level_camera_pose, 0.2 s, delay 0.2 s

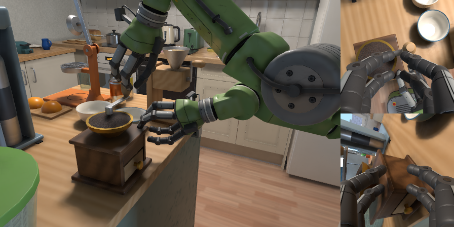R -52 294 593, -90 39 18, 43 86 29, 30, tips 18 -23 146, 18 23 146, -18 23 146, -18 -29 147. L -96 159 576, -36 89 27, 60 0 80, 8, tips 18 12 146, 18 -12 147, -18 -12 147, -18 12 147. Camera 393, 1 39 92, 100 -2 0
R487574398410539518543586529030t500500500i500500500m500500500r500500500 L476540394464589527560500580008t500500500i500500500m500500500r500500500

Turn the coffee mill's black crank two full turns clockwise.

R488579399412543518547583530030r500542481 L473541403467590528565500576008
